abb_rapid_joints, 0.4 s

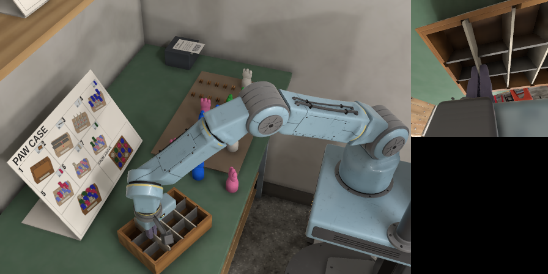R joints -41 58 -6 72 -9 59 41, 569 384 864, 0 0 -100, -40 -92 0, 2. Torso joints 542. Base. Camera 202 998 1866, 24 -69 -68, -94 -34 1
MoveAbsJ [-40.5,58.2,-6.4,71.9,-9.0,58.6,40.6], vmax, fine, tool0;
g_MoveTo 1.8;
Set_torso [541.7];
Set_base [0.0,0.0,0.0];

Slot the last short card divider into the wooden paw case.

MoveAbsJ [-40.5,59.3,-6.3,71.9,-8.5,57.5,41.0], vmax, fine, tool0;
g_MoveTo 0.0;
Set_base [0.0,0.2,0.0];
